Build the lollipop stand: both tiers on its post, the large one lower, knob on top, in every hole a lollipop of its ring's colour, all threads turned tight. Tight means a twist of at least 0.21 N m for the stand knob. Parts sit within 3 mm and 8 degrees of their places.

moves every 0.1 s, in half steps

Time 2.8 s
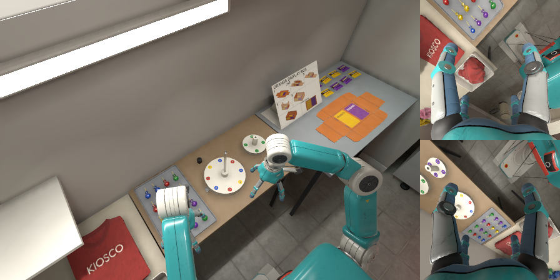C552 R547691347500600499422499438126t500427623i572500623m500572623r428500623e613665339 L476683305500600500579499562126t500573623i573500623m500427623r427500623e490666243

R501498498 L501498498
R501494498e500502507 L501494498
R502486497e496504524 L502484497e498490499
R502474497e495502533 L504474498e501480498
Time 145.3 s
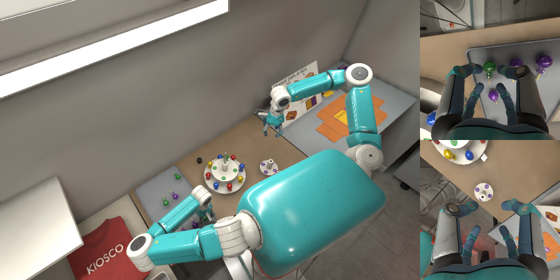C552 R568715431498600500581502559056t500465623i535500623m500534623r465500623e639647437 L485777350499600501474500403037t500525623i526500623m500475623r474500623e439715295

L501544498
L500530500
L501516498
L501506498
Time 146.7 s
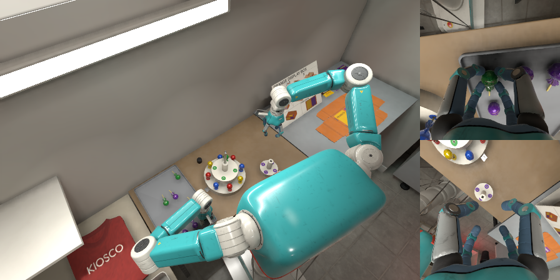C552 R568715431498600500581502559056t500465623i535500623m500534623r465500623e639647437 L485785350499600500475500403027t500520624i521500624m500479624r480500623e441719295

Lt500497499i496500499m500504499r502500500
Lt500492496i489500495m500511495r508500496
Lt500487494i482500491m500518491r515500492
Lt500488495i483500492m500516492r514500493
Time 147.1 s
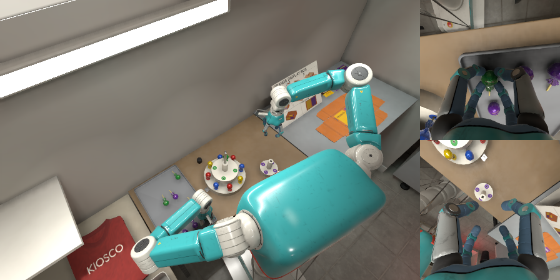C552 R568715431498600500581502559056t500465623i535500623m500534623r465500623e639647437 L485785350499600500475500403025t500519623i520500623m500481623r481500623e441719295

Lt500489495i484500493r513500494
L501496498499496497500m500515493
L501494498500492493500
L502492501502488487500
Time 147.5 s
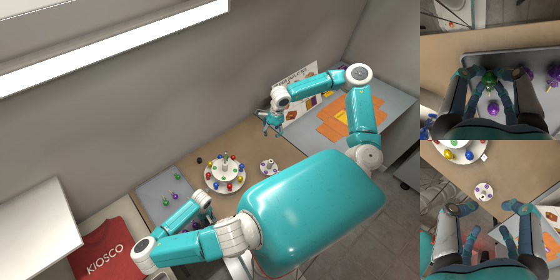C552 R568715431498600500581502559056t500465623i535500623m500534623r465500623e639647437 L485785350502600500478501402024t500519623i519500623m500481623r481500623e441719294

L503488502501482481500
L507482504500478476500
L512476508500474468500
L522466515499470463500
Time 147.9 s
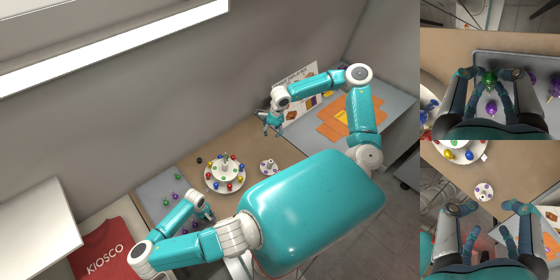C552 R568715431498600500581502559056t500465623i535500623m500534623r465500623e639647437 L486782351517599502492503400024t500519623i519500623m500481623r481500623e440715290

L530458520496468459500
L538448530493466454500
L545440540490464450500
L553436550490460450500
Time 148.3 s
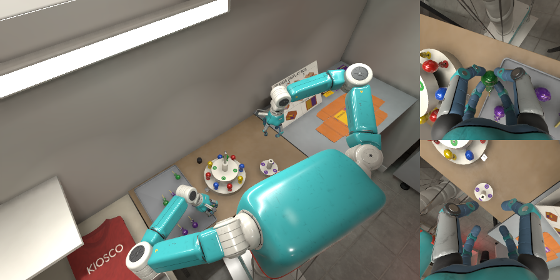C552 R568715431498600500581502559056t500465623i535500623m500534623r465500623e639647437 L494773357547588506517498402024t500519623i519500623m500481623r481500623e440715289

L558436556489458452500e507522519
L561438560490456454500
L559440566492452458500
L557448570492450461500
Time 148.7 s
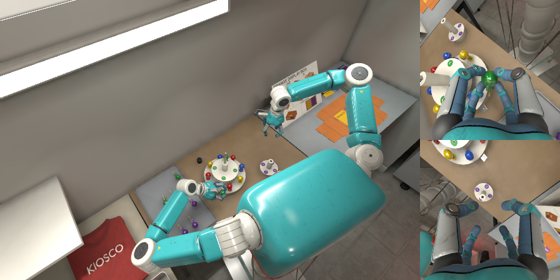C552 R568715431498600500581502559056t500465623i535500623m500534623r465500623e639647437 L509757373572566523548477415024t500519623i519500623m500481623r481500623e442721294

L554456570493448464500i484500492m501516493r514500493
L548466569497446469500i484500493m501515494r513500494
L541474564500444471500i484500492m501516493r514500493
L535482560502446472500t500488494i482500491m501518491r516500492
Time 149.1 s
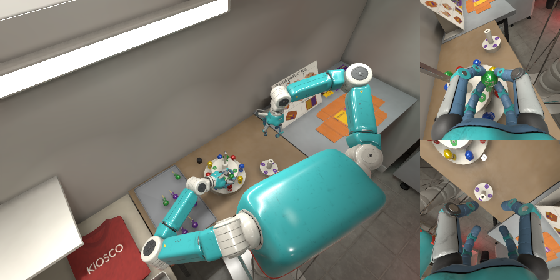C552 R568715431498600500581502559056t500465623i535500623m500534623r465500623e639647437 L519750389571549551570460440024t500519623i519500623m500481623r481500623e448731298

L530490552502448475500t500486494i480500490m501520490r518500491
L523496545504450476500t500486493i479500489m501521489r519500490
L516500537505454479500m501521489
L510504531505460482500t500487494i481500491m501519491r517500492
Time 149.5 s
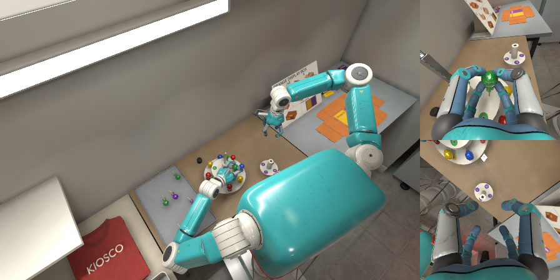C552 R568715431498600500581502559056t500465623i535500623m500534623r465500623e639647437 L524749400555535576579448467024t500518623i519500623m500481623r482500623e465748297

L508506527505462482500t500489495i483500492m501517492r515500493
L507508522505464482500t500490496i485500493m501515494r513500494
L504510515505466482500
L504508508504472483500m501515493
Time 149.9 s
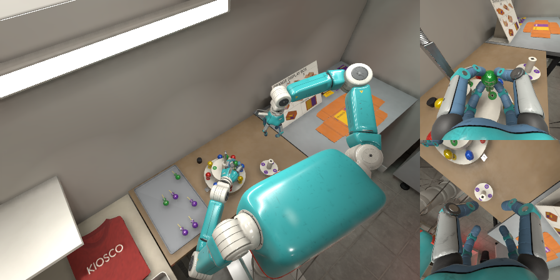C552 R568715431498600500581502559056t500465623i535500623m500534623r465500623e639647437 L525751405537526589577437486024t500519623i519500623m500481624r481500623e488760292

L502506504503480488500m501515493
L502504501502486489500
L500502500502490494500
hold
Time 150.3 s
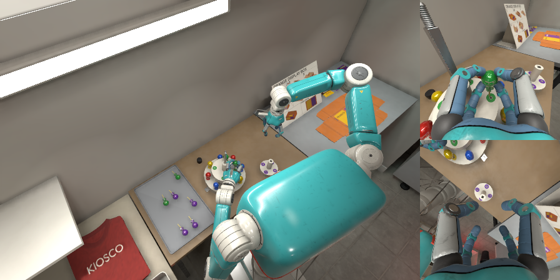C552 R568715431498600500581502559056t500465623i535500623m500534623r465500623e639647437 L525752406528522594573432494024t500519623i519500623m500481623r481500623e500763288

L501498498501498498500
hold
hold
hold
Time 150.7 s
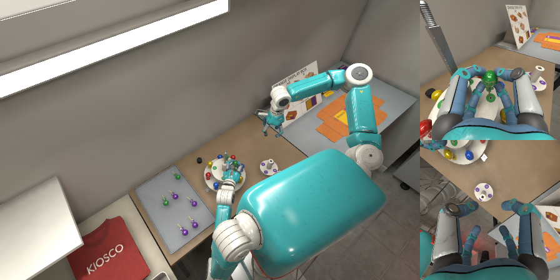C552 R568715431498600500581502559056t500465623i535500623m500534623r465500623e639647437 L525752406527521594572431495024t500519623i519500623m500481623r481500623e501763288

L503500499498500499500
L504504498
L503506495499500497500
L502508497
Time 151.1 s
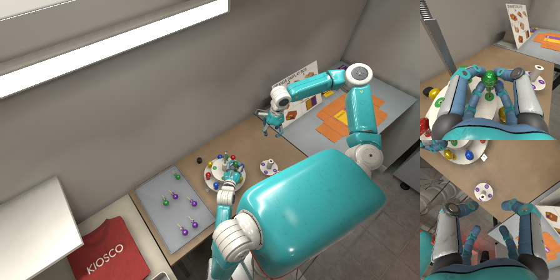C552 R568715431498600500581502559056t500465623i535500623m500534623r465500623e639647437 L525753406527521594571430495024t500519623i519500623m500481623r481500623e502763287

L501508498
L501508498
L501508498m501515493
L501508498m501515493
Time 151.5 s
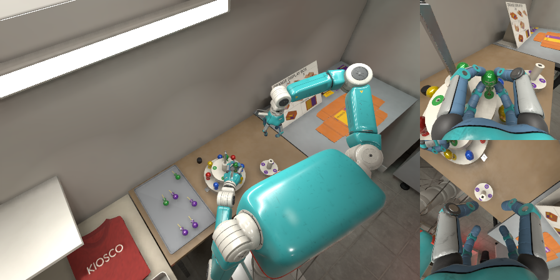C552 R568715431498600500581502559056t500465623i535500623m500534623r465500623e639647437 L525756406527521594571430495024t500519623i519500623m500481623r481500623e502763286

L500508500m501515493
L500508500m501515493
L501508498m501515493
L501508498t500489495m501515493
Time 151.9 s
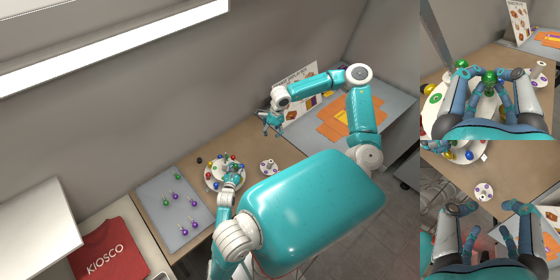C552 R568715431498600500581502559056t500465623i535500623m500534623r465500623e639647437 L525758406527521594571430495024t500519623i519500623m500481623r481500623e502763286

L501508498m501515493
Lm501515493
L500500500m502515493
Lm502515493
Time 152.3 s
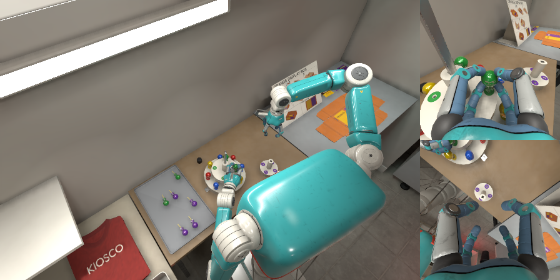C552 R568715431498600500581502559056t500465623i535500623m500534623r465500623e639647437 L525759406527521594571430495024t500519623i519500623m500481623r481500623e501763286

Lm502515493
Lm502515493
Lm502515493
Lt500495498i492500497m501508497r507500497
L499496497t500501500i499500500m500501500r501500500
L501496496500502500500t500502500i501500500m500499500r499500500
L499496494499502502500t500503500i503500500m500497500r497500500
L498492492498506506500t500503499i504500499m500496499r496500499
